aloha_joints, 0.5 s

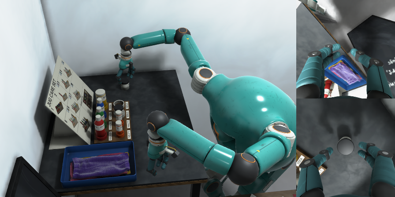R joints 121 134 -95 98 -83 83 -33, 331 -652 70, 6 -12 -99, -92 -39 -1, 63, tips 0 -41 145, 12 40 146, -12 39 146. L joints 139 55 -80 91 -69 96 96, 523 77 164, 1 0 -100, 88 48 0, 24, tips 0 21 145, 12 -20 146, -12 -21 146. Torso joints 306. Base. Camera 900 772 1110, -35 -71 -61, -89 46 -3
[2.430, 0.966, -1.404, 1.591, -1.203, 1.680, 1.674, 0.19, 0.000, 0.021, 0.145, 0.012, -0.020, 0.146, -0.012, -0.021, 0.146, 2.117, 2.347, -1.654, 1.715, -1.443, 1.452, -0.581, 0.50, 0.000, -0.041, 0.145, 0.012, 0.040, 0.146, -0.012, 0.039, 0.146, 0.306, 0.000, 0.000, 0.000]

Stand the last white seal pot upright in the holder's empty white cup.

[2.430, 0.966, -1.404, 1.591, -1.203, 1.680, 1.674, 0.20, 0.000, 0.022, 0.146, 0.012, -0.020, 0.146, -0.012, -0.021, 0.147, 2.100, 2.331, -1.703, 1.710, -1.443, 1.386, -0.581, 0.50, 0.000, -0.040, 0.145, 0.012, 0.039, 0.146, -0.012, 0.040, 0.146, 0.306, 0.000, 0.000, 0.000]
